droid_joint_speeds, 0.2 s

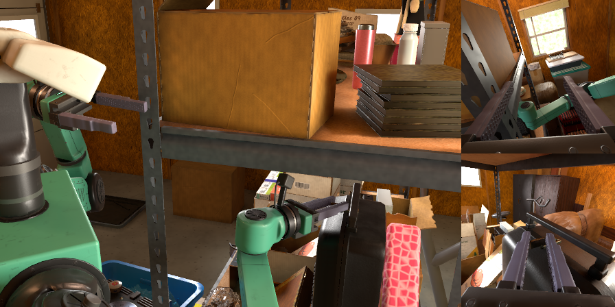R joints 57 4 -76 74 -30 -56 -93, 651 97 1241, 99 16 -5, 16 -99 0, 24. L joints 39 50 51 141 -64 90 13, 224 142 1473, 66 -75 -7, -75 -65 -15, 80. Torso joints 916. Camera 59 -565 1653, 43 84 -33, 89 -45 0

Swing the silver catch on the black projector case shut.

[0.00, 0.00, 0.00, 0.01, 0.00, -0.02, -0.01, 0.57, 0.00, 0.00, 0.00, 0.00, 0.00, 0.00, 0.00, 0.00, 0.000]
